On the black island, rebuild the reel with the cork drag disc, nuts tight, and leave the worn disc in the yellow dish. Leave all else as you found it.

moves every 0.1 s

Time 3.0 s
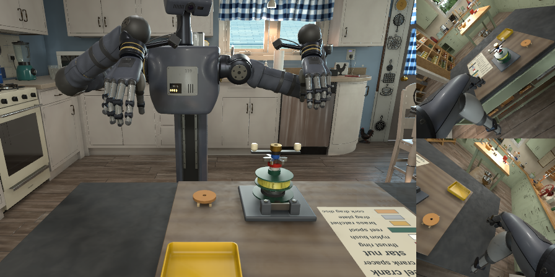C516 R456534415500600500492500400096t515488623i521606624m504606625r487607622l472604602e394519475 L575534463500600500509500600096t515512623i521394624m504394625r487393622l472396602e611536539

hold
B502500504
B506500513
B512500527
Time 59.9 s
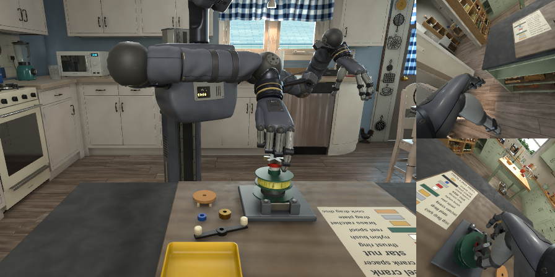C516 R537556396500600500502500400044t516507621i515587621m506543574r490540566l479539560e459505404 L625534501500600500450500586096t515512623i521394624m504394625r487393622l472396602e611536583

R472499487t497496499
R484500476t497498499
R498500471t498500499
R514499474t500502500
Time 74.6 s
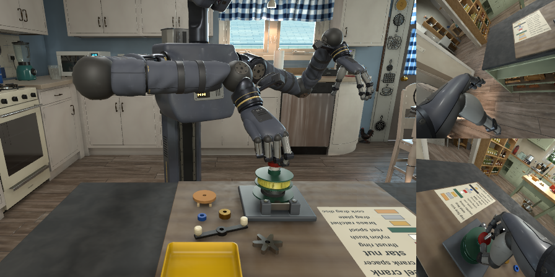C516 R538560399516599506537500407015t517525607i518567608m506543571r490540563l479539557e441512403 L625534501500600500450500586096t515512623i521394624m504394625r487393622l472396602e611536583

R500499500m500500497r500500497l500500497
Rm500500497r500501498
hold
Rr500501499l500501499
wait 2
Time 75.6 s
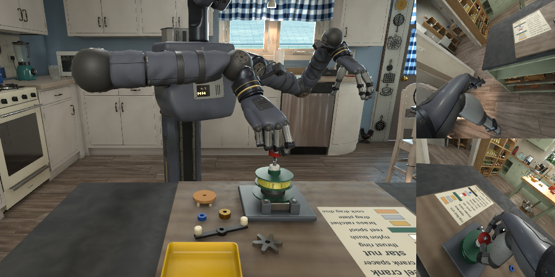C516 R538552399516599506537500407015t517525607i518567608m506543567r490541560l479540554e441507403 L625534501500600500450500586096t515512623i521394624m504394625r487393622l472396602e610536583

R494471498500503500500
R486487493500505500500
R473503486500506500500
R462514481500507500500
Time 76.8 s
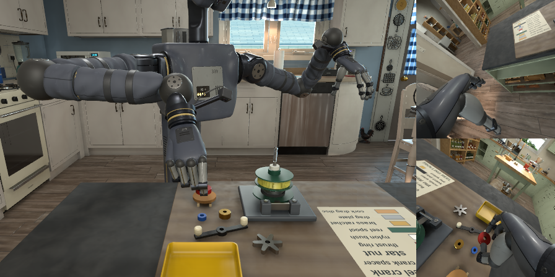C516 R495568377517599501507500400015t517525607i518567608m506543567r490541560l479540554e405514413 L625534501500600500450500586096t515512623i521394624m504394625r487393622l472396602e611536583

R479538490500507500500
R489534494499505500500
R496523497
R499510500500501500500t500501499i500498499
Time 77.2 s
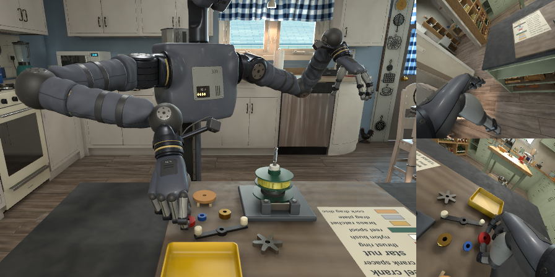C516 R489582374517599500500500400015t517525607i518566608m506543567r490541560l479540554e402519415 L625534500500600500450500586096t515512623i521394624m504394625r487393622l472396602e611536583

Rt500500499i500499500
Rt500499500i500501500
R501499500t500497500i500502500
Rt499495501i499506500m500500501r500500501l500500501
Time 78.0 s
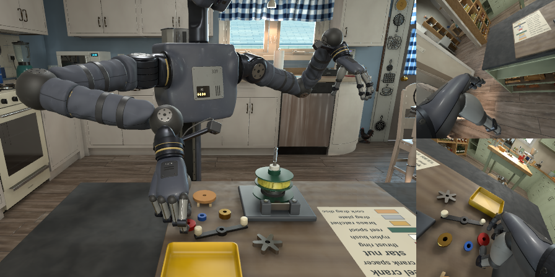C516 R489582374517598500499500400025t516519607i517574608m506543572r490541562l478540557e403519415 L625534501500600500450500586096t515512623i521394624m504394625r487393622l472396602e611536583

R501487500500499500500l500500502
R503474502500498500500t500505500i500496500m500500501r500499503l501499502
R513466507500495500500t500502499i500498499
R525463513500493500500t500502499i500497500e514486491
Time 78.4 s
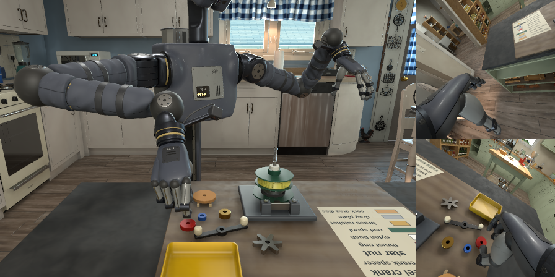C516 R492573376518598501503500400020t516522607i517571608m506543574r490540565l479539559e403516415 L625534501500600500450500586096t515512623i521394624m504394625r487393622l472396602e611536583

R534465517500492500500i500498500
R539469519500492500500t500502499i500496499m500500498r500500499l500500499
R542473521500492500500t500500501i500499500m500501500r500500501l500501500
R542476522500492500500t500503500i500497499m500500499r500500499l500500499
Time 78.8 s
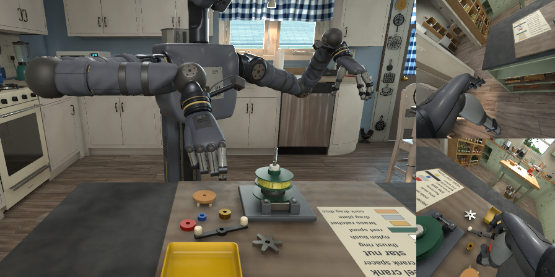C516 R508559384517598502515500401018t516523606i517568607m506543573r490540565l479539559e415512409 L625534501500600500450500586096t515512623i521394624m504394625r487393622l472396602e611536583

R543478522500492500500t501501501i500502501m500500501r500500501l500500501e538486488
R544480522500492500500e540486489 Le499498502
R544481522500492500500
R542485521500492500500
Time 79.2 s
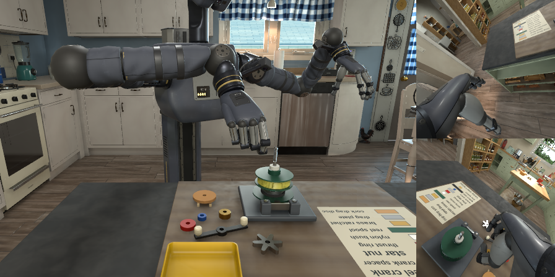C516 R528550394517599504527500404017t517524607i517570608m506543574r490540566l479539560e432506404 L625534501500600500450500586096t515512623i521394624m504394625r487393622l472396602e610536584

R531492516500492500500
R519496510500492500500
R509499505
R504500502
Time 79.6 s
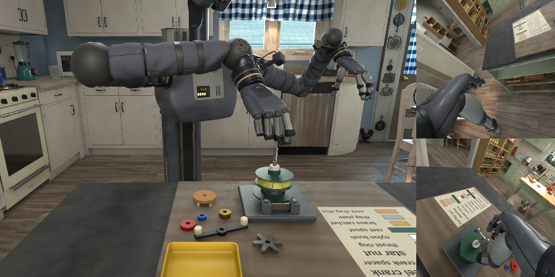C516 R537547399515599506537500407018t517524607i517570608m506543574r490540566l479539560e441505403 L625534501500600500450500586096t515512623i521394624m504394625r487393622l472396602e610536584

hold
hold
hold
hold
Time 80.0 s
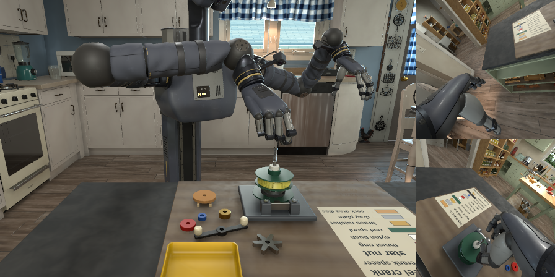C516 R538547399516599506537500407018t517524607i517570608m506543574r490540566l479539560e441506403 L625534501500600500450500586096t515512623i521394624m504394625r487393622l472396602e610536584

R500515500
R500530500e498513499
R500534500e497514499
R499529499t500504500i500496500e499514499
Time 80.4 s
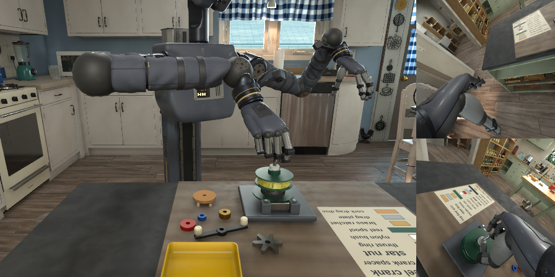C516 R538559399516599506537500407018t517524607i517570608m506543574r490540566l479539560e441510403 L625534500500600500450500586096t515512623i521394624m504394625r487393622l472396602e610536584

R500518500t500505500i500495500e499509499
R500507500i500495500e499503500
Ri501495500
Ri501495500
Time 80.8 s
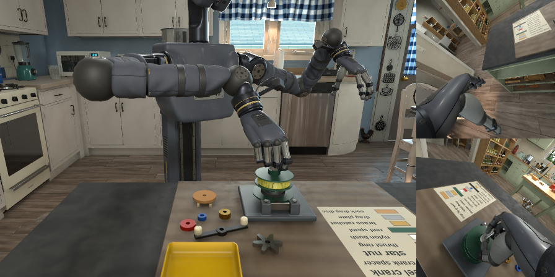C516 R538562399516599506537500407009t517529607i518564608m506543574r490540566l479539560e441512403 L625534501500600500450500586096t515512623i521394624m504394625r487393622l472396602e610536584

R500499500t500501500i501495500
R500498500t500503500i500495500
Rt500500499i500499499
Rt500503498i500497498m500500499r500500498l500500498
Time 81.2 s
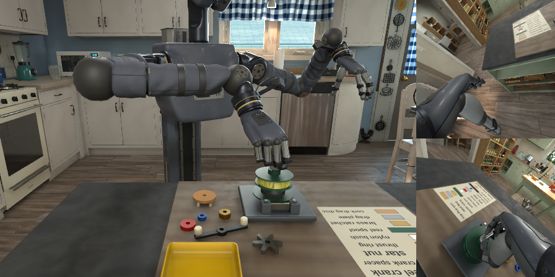C516 R538562399516599506537500407008t517529607i518561608m506543574r490540566l479539560e441512403 L625534501500600500450500586096t515512623i521394624m504394625r487393622l472396602e610536584

Rt500505496i501495496m500500497r500500497l501500497
Ri501494497
R500499500t500506497i501492496m500500497r500500497l501501497
R500492500m500500497r500500497
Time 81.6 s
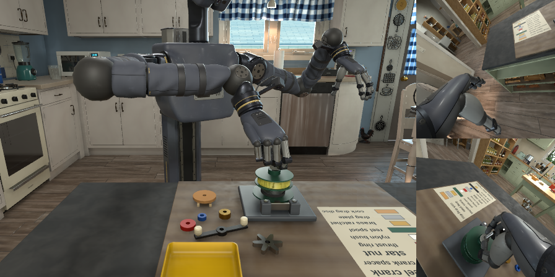C516 R538561399516599506537500407007t518530606i518562608m506544570r491540562l479540556e441512403 L625534501500600500450500586096t515512623i521394624m504394625r487393622l472396602e610536584

R500482500m500500497l500500498
R500469500m500500497r500500497l500500498
R500459500e499478501
R499462500m500500497r499500497l500501498
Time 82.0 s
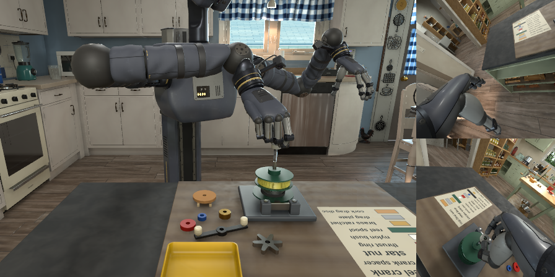C516 R538547399516599506537499407007t518530607i518562608m507544567r491540559l479540554e441506403 L625534501500600500450500586096t515512623i521394624m504394625r487393622l472396602e610536584

R495471500
R483484498m500500497r500501498l500501498
R470496495
R459507494501501499500
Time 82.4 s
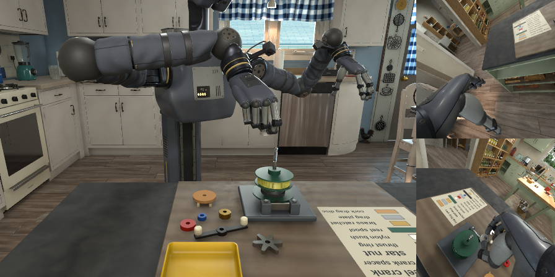C516 R529542398516599506536500407007t518530607i518562608m507544564r490541557l478541552e434503404 L625534501500600500450500586096t515512623i521394624m504394625r487393622l472396602e610536584

R454514494m500501499r499501499l500501499
R454519494e451511513
R456523494500501501500e454508516
R458527494r500502499
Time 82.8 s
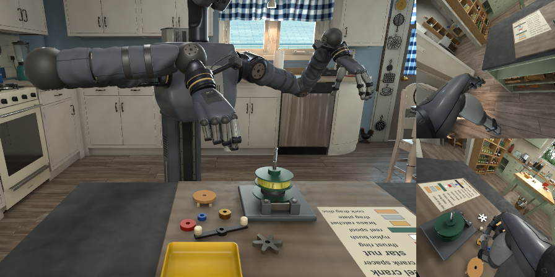C516 R509551395516598506535500406008t518530607i518562608m507545563r490542556l478542551e413508409 L625534501500600500450500586096t515512623i521394624m504394625r487393622l472396602e610536584

R460529494
R462531494
R465535495500501500500
R470540496
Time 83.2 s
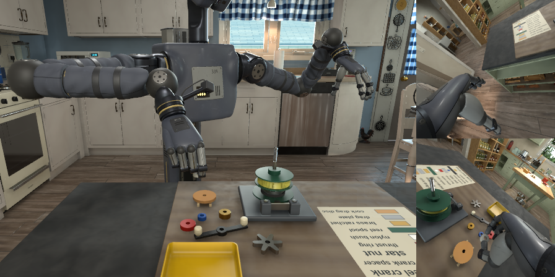C516 R493566393516598506534500406008t518530607i518562608m507545563r490543555l478542551e397514419 L625534501500600500450500586096t515512623i521394624m504394625r487393622l472396602e610536584

R476542496
R485539498
R493533499500501500500
R498521500
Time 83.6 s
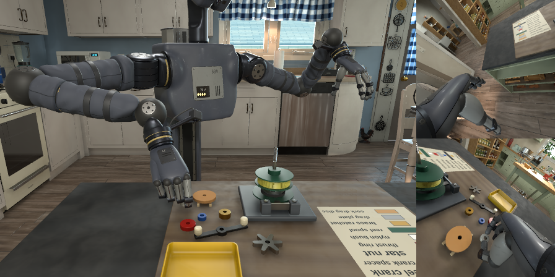C516 R487582392516599506534501406008t518530607i518562608m507545563r490543555l478542551e391518423 L625534501500600500450500586096t515512623i521394624m504394625r487393622l472396602e610536584

R500510500t499504498i501494497
Rt500501499i501498499
R500499500t500499500i500501500
Rt500497500i500502500
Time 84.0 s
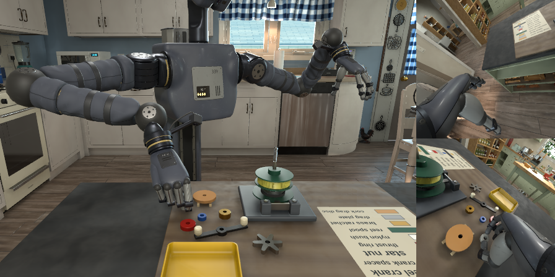C516 R487583392516599506533500406008t518530607i518562608m507545563r490543555l478542551e392519423 L625534501500600500450500586096t515512623i521394624m504394625r487393622l472396602e610536584

Rt500496500i499504500
Rt499495500i499507500m500499504r500498504l500499503
Rm500500506r500499503
Ri500503500m500500506r500498507l501498506
